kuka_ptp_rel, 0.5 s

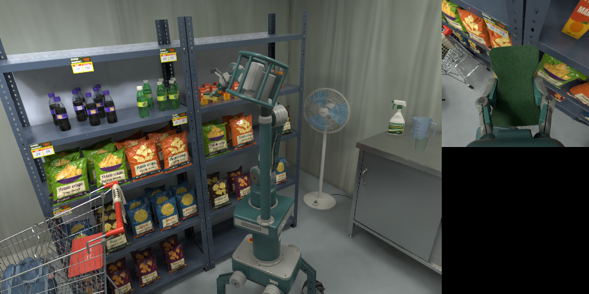R joints 26 -20 85 24 74 149, 362 -82 1412, 73 9 -68, 11 -99 0, 42. Base. Camera -539 1282 1782, 49 -78 -39, -86 -51 -6

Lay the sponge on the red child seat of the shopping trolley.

PTP_REL {A1 0.30, A2 0.06, A3 -0.01, A4 0.23, A5 0.07, A6 -0.25}
GRIP(40.4)
SET_base({forward 46.5, left 152.6, turn_left 10.70})
